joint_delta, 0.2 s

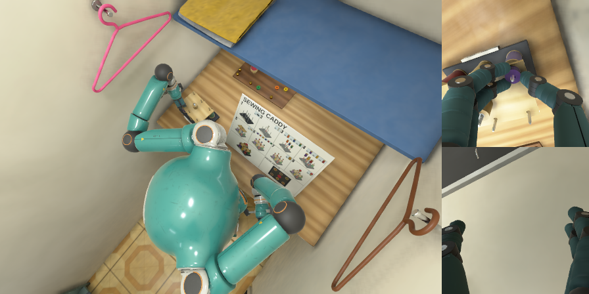R joints 136 -11 -124 101 131 -114 39, 266 -113 109, 17 -99 -1, 35 7 -93, 126, tips 0 -75 146, 12 74 147, -12 74 147. L joints -60 -1 86 127 -93 105 52, -178 486 98, 1 -2 -100, -43 90 -2, 10, tips 0 14 145, 12 -14 147, -12 -13 146. Torso joints 414. Base. Camera 203 -22 1073, -15 28 -95, 99 10 -13

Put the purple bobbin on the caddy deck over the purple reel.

L498502502500503501502504t500502500i500497500m500497500 B500500500
